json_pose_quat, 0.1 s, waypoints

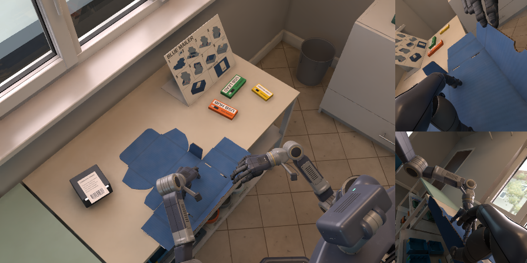R 455 -78 71, 30 60 -74, 33 66 67, 43, tips 14 18 125, 24 76 125, 6 76 125, -10 40 66, -22 39 59. L 595 55 15, 2 -2 -100, -23 97 -2, 96, tips 15 10 123, 24 -103 125, 6 -106 125, -10 -40 67, -22 -39 60. Base. Camera 85 558 1458, 38 -41 -83, -72 -69 1
{"right": {"position": [0.455, -0.078, 0.071], "rotation": [0.083, 0.215, 0.908, 0.349], "gripper": 0.043, "thumb": [0.014, 0.018, 0.125], "index": [0.024, 0.076, 0.125], "middle": [0.006, 0.076, 0.125], "ring": [-0.010, 0.040, 0.066], "little": [-0.022, 0.039, 0.059]}, "left": {"position": [0.595, 0.055, 0.015], "rotation": [0.010, -0.116, 0.993, -0.011], "gripper": 0.096, "thumb": [0.015, 0.010, 0.123], "index": [0.024, -0.103, 0.125], "middle": [0.006, -0.106, 0.125], "ring": [-0.010, -0.040, 0.067], "little": [-0.022, -0.039, 0.060]}, "base": [0.000, 0.000, 0.000]}

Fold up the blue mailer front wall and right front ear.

{"right": {"position": [0.496, -0.122, 0.051], "rotation": [0.081, 0.214, 0.910, 0.347], "gripper": 0.044, "thumb": [0.015, 0.018, 0.125], "ring": [-0.010, 0.040, 0.065], "little": [-0.021, 0.039, 0.058]}, "left": {"position": [0.591, 0.057, -0.001], "rotation": [-0.003, -0.120, 0.993, 0.008], "gripper": 0.084, "thumb": [0.019, 0.006, 0.124], "middle": [0.008, -0.091, 0.127], "little": [-0.020, -0.039, 0.059]}}
